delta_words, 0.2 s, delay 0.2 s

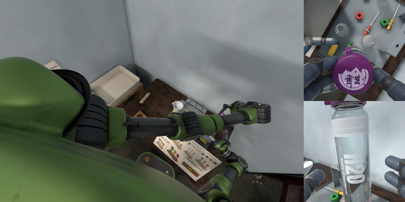R 454 790 249, -1 -2 100, 100 0 1, 82, tips 0 -50 146, 12 49 147, -12 48 147. L 456 681 295, -21 98 6, 26 0 97, 43, tips 0 30 145, 12 -29 146, -12 -30 147. Base. Camera 1043, 0 86 52, 100 0 0

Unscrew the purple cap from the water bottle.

R left 1 away 40 tipaway 1 tipleft 1 close 1t500500500i500500500m500500500 L up 1 close 14t500473491i500523493m500524493
